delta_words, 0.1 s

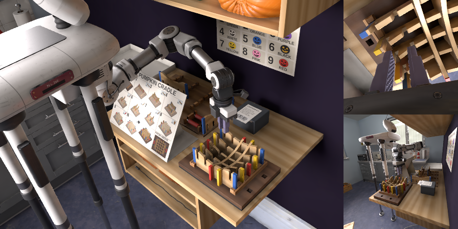R 105 867 990, 1 100 0, 48 -1 -88, 20. Base. Camera 1034, -7 62 78, 99 11 0

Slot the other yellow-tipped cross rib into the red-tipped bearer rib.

R left 11 down 1 away 55 cw 8
